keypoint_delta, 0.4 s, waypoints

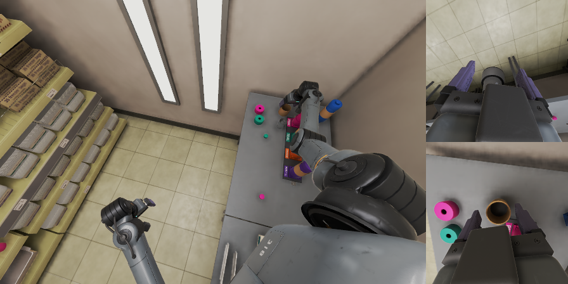R 468 796 626, -1 95 30, 100 0 5, 77. L -312 768 9, 0 100 0, 70 0 72, 94. Base. Head -46 65. Camera 1698, 0 91 42, 100 0 0

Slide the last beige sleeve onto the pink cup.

R500545498 L500500500 B500500500 E501500
